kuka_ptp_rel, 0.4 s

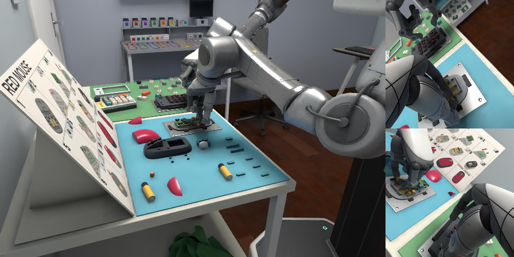R joints 17 60 -57 122 17 -35 38, 503 -204 67, 14 12 -98, 75 64 18, 21, tips 15 25 122, 17 77 124, 7 47 81, -11 43 72. L joints 19 14 -51 109 25 -77 -9, 475 -30 20, 3 13 -99, -36 93 11, 0, tips 18 -40 122, 19 -62 124, 7 -47 74, -10 -44 66. Torso joints 847. Base. Camera 495 720 363, 1 -90 -44, -100 -1 0

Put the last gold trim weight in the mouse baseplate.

R: PTP_REL {A1 -0.02, A2 0.03, A3 0.02, A4 0.00, A5 0.01, A6 0.05, A7 0.00}
R: GRIP(20.5)
L: PTP_REL {A1 -0.13, A2 -0.03, A3 -0.11, A4 -0.16, A5 -0.37, A6 0.40, A7 -0.10}
